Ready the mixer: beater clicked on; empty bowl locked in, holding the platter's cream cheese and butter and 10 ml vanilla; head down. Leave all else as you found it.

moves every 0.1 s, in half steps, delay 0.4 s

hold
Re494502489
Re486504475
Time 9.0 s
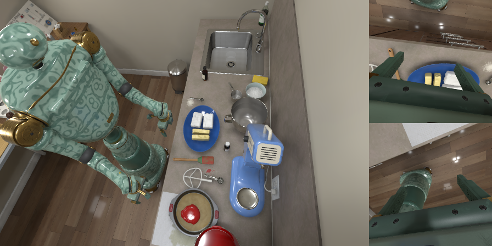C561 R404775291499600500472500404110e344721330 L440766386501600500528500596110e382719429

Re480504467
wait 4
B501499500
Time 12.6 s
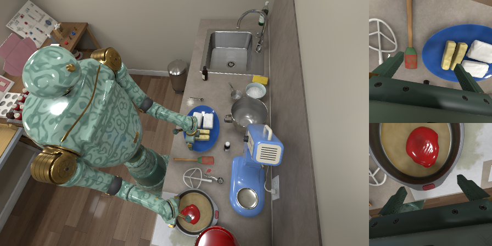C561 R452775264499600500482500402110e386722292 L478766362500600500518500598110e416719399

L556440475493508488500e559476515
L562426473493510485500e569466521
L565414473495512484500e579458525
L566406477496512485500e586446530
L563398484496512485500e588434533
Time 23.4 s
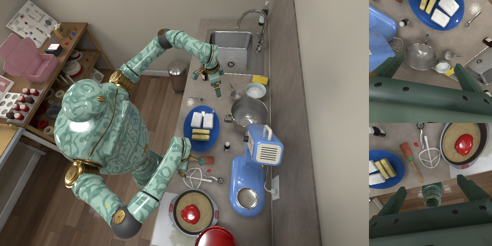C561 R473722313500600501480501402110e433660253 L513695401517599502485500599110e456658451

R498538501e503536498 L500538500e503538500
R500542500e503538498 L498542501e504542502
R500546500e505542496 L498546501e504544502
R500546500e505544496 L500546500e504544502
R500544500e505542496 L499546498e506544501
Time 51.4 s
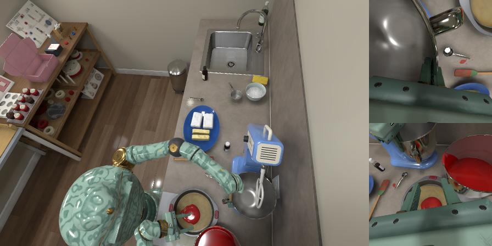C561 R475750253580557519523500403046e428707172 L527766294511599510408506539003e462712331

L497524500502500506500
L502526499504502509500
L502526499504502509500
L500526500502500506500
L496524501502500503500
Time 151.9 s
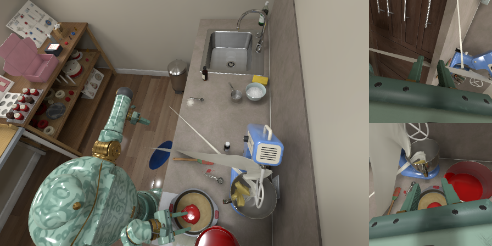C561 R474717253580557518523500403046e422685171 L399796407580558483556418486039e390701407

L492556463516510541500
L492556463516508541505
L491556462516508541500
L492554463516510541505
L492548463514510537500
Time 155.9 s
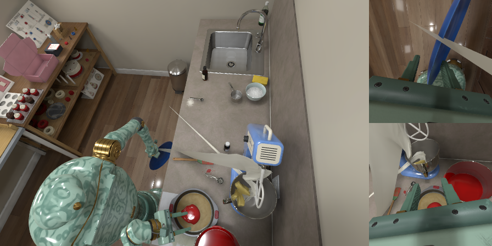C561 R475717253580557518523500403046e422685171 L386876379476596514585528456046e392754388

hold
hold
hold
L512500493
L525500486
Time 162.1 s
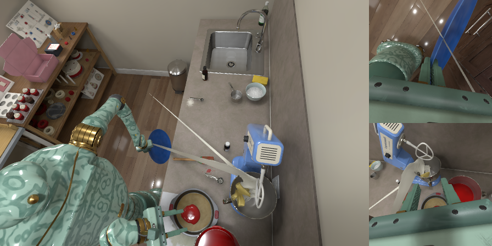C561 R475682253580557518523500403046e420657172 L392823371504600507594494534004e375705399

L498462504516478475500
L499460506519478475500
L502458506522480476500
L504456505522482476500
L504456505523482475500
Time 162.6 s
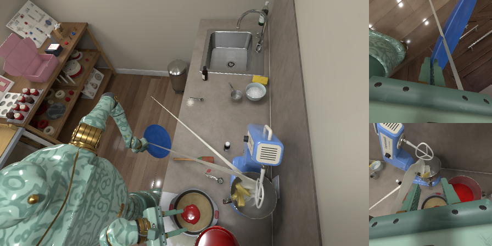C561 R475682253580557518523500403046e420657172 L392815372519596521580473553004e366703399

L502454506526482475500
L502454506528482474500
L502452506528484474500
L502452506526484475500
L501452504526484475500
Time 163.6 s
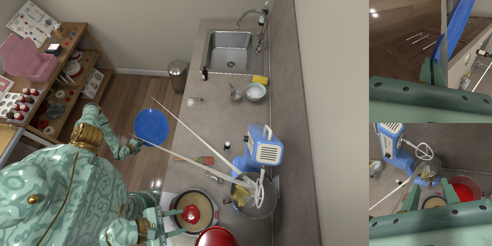C561 R475682253580557518523500403046e420657172 L393793375539566564537425555004e340710385

L500494503510500497500
hold
hold
L499494498509500498500
L500494500
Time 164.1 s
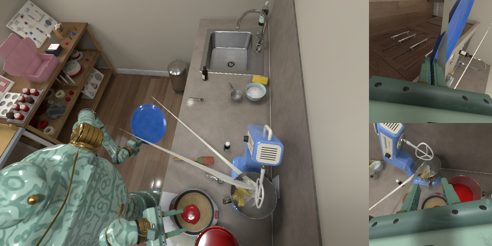C561 R475682253580557518523500403046e420657172 L393789376540558571527418551004e337712382

L516488498514502495500
L541478494520508487500
L558474491522512483500
L564478491521510484500e530528497
L571484494514508489500e538526501
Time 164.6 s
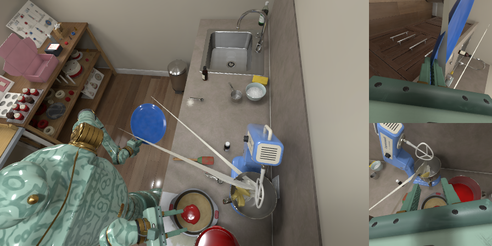C561 R475682253580557518523500403046e420657172 L393788376540557572527418550004e337713381

L580490496511508492500e540526502
L585494496508508494500e545526503
L584496498509508496500e546526500
L583496497508508497500e547522499
L582498498508506497500e547520499
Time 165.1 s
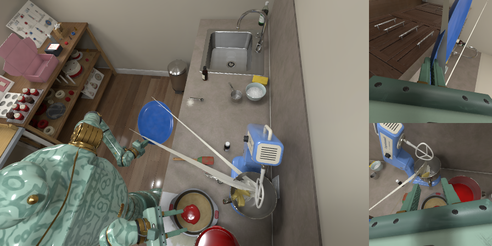C561 R475682253580557518523500403046e420656172 L409785374552546572523411540005e346719381

L579498498506506498500e548520496
L577498499506506498500e545518496
L574498499506506495500e544518494
L569502498506506495500e543518490
L566502495508506497500e542516488
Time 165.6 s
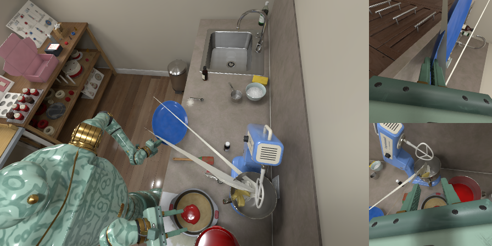C561 R475682253580557518523500403046e420656172 L431786373557547567526412539005e360723383

L564504491508506497500e541518484
L563508490509506496500e541520481
L561512488509506496500e541518478
L561510488509506496500e540518477
L556512488509506496500e536516475
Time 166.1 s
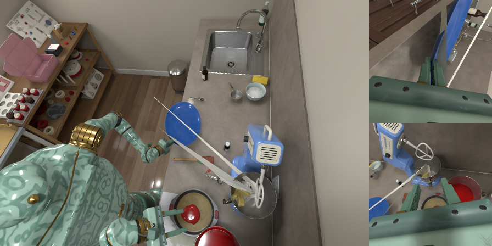C561 R475682253580557518523500403046e420656172 L451788372562548562529413539005e373726382

L550512487509506496500e533516475
L550512487509506496500e533514475
L540508490e526512478
L518500494e512506486
L502496496506500495500e500504493
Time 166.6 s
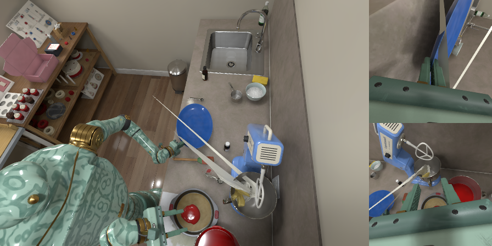C561 R475682253580557518523500403046e420656172 L467792370566547558531412536005e384730377

Le495502496
hold
hold
hold
hold
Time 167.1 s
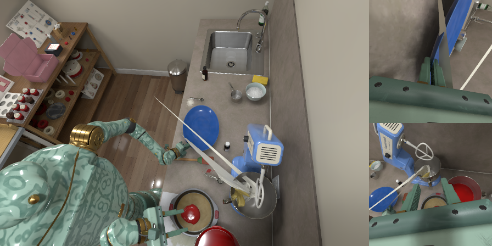C561 R475682253580557518523500403046e420657172 L474795368568547556532412535005e388731375

L498492501
hold
L498492501508500494500
hold
hold
L499500498508500497500
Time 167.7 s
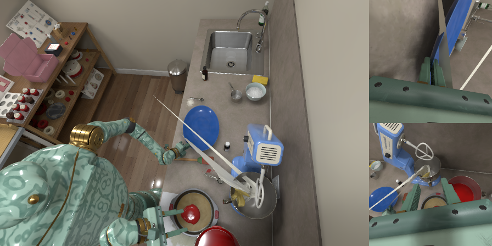C561 R475682253580557518523500403046e420657172 L474795368568547557532412535005e388731375

L499506498
L499508498505500496500
L498506501
hold
L500498500503500498500
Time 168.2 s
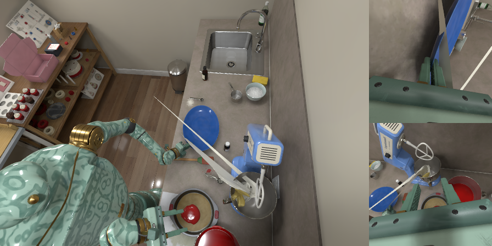C561 R475682253580557518523500403046e420657172 L474796368568547557532412534005e388731374

hold
hold
L500500500500500500513
L499502498
L490502493
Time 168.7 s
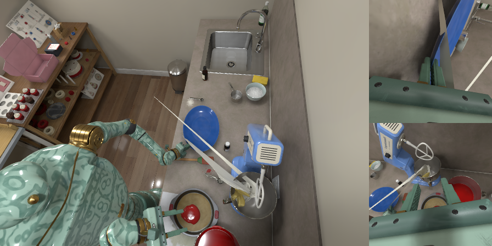C561 R475682253580557518523500403046e420657172 L474798368567547557532412535004e389732373

L479500486
L474494479
L473488478
L471482475
L468478474
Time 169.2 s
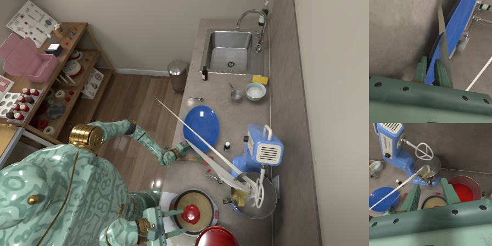C561 R475682253580557518523500403046e420657172 L472798367567547557533412535017e387732373

L472470476
L475462481
L487450490
L498438497
L501432502
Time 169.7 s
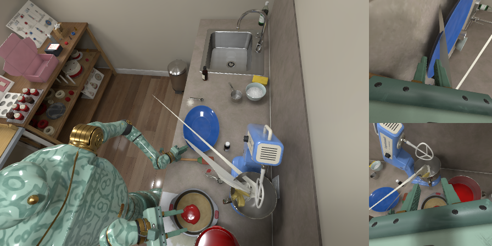C561 R475682253580557519523500403046e420657172 L465793360567547557532412535017e381733373

L501430502
L502426503e497484520
L501432502e499484518
L501456502
hold
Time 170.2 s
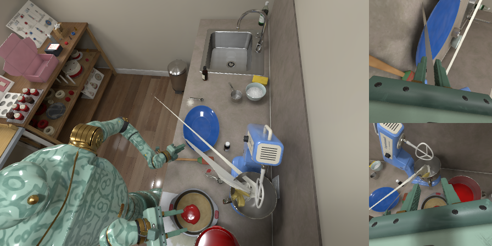C561 R475682253580557519523500403046e420657172 L463777359567548556533412535017e377730377

hold
hold
hold
hold
L500502500
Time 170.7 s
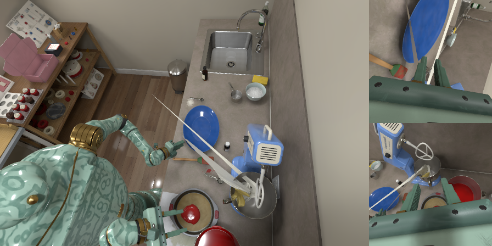C561 R475682253580557518523500403046e420657172 L463767359567547557533412535017e377728380

hold
hold
hold
hold
hold
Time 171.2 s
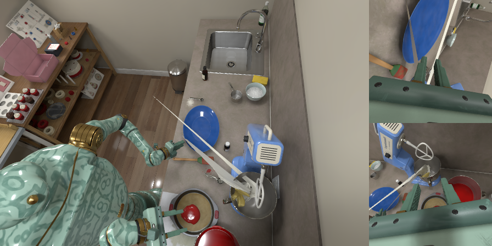C561 R475682253580557518523500403046e420657172 L463768359568547557532412535017e377728380

hold
L502490476516518495506
L505482451536536490512
L507478440544544489500
L504478439544544489506
L504480439544544489500
L505480438544544489506
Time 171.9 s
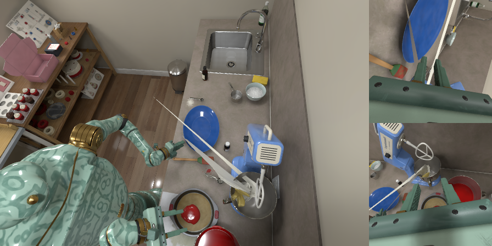C561 R475682253580557518523500403046e420656172 L464767356573541554533409525029e379728380

L504480436543544490500
L501480436543544490506
L501482436543544490500
L500482434544544489506e543478513
L500484434544546489500
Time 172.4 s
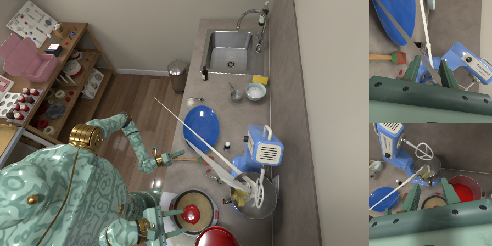C561 R475682253580557518523500403046e420656172 L465761340594514532523406474041e385725382

L500484434544546489506
L500486434544544492500
L497486434544544492506
L495486434544544489500
L495486434544544489506
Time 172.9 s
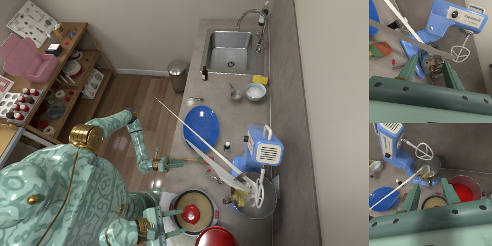C561 R475682253580557518523500403046e420657172 L465757322600499495496424435059e395720385

L496488435543544490500
L496488435543546490505
L493490435544546492500
L494490436546544490506
L493490438544544489500e544462499
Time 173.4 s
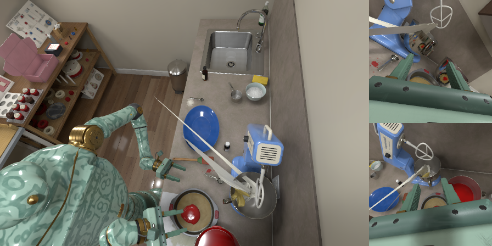C561 R475682253580557518523500403046e420657172 L464753305590500457461457419071e405712388

L492492440541542491500
L494494462526528495500
hold
hold
hold
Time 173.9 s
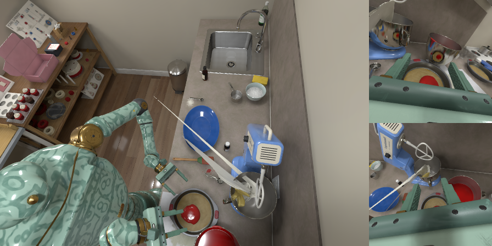C561 R474682253580557518523500403046e420657172 L462751288567516428428494431082e415703388

L500498500
B500503500
B500508500
B500514500
B500520500
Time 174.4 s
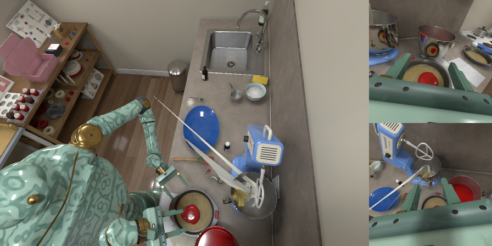C561 R474682253580557518523500403046e420657172 L461751285561521424422501437082e416702388

B500525500
B500530500
B499535500
B499539500
B499543500
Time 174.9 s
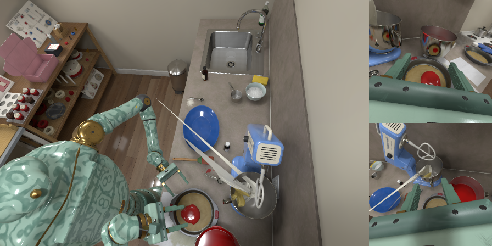C561 R476682259580557519523500403046e421657180 L463751292561521424422500437082e418702396

B500546501
B500549500
B499550500
B499551500
B499552500
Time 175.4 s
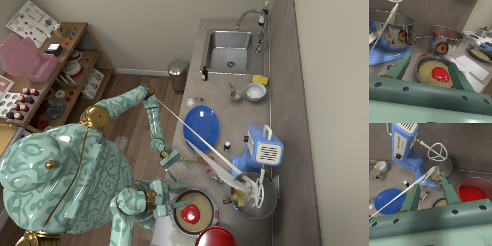C561 R479682279580557519523500403046e425657201 L466751311561521424422500437082e422702417

B499553500
B499552500
B500550500
B500548500
B500545500
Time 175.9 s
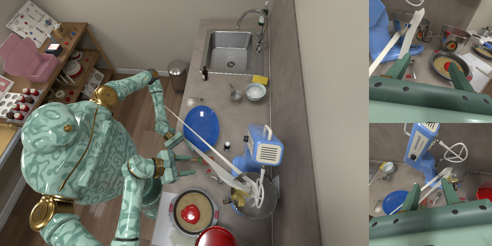C561 R484682306580557519523500403046e430657228 L471751338561521424422500437082e426702443

B499542500
B499537501
B499533501
B500529500
B500524499
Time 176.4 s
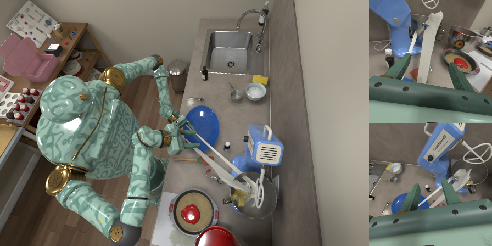C561 R489682331580557518523500403046e434657252 L476751363561521424422500437082e431702468

B500518500
B500512500
B500506500
hold
hold
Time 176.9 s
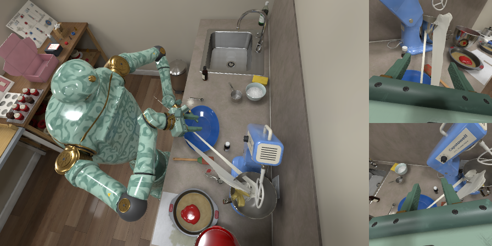C561 R492682347580557518523500403046e437657266 L479751379561521424422500437082e433702482

hold
hold
R503500498500502500503 L502500503501500502480
R517502469505514504500 L513500507511494512500
R534506439513528507500 L523502513523490520468
